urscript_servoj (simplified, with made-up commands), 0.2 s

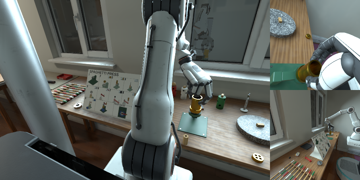R joints -5 21 98 -61 105 101, 546 -75 987, -2 1 -100, -51 -86 0, 42, tips 21 36 176, 33 99 178, 9 98 178, -15 61 80, -31 59 72. Torso joints 503. Base. Camera -169 -95 1397, 78 42 -46, 44 -90 -7
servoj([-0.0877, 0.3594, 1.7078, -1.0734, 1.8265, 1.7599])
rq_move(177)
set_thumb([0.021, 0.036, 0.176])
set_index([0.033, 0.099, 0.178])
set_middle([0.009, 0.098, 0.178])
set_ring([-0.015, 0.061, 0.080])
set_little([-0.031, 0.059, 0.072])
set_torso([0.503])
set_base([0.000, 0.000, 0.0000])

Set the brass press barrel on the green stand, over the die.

servoj([-0.0094, 0.4964, 1.5053, -1.0361, 2.1350, 1.9036])
rq_move(205)
set_thumb([0.023, 0.055, 0.172])
set_index([0.032, 0.087, 0.175])
set_middle([0.009, 0.089, 0.174])
set_ring([-0.014, 0.061, 0.080])
set_little([-0.030, 0.059, 0.073])
set_base([0.000, 0.000, 0.0001])
